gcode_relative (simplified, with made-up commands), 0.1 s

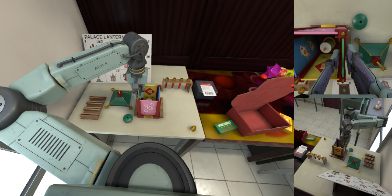R 588 70 134, 0 0 -100, 0 100 0, 17. Base. Camera 232 5 547, 63 4 -78, 7 -100 0

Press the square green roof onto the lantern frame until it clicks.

G91 G1 X-0.1 Y0.0 Z2.4
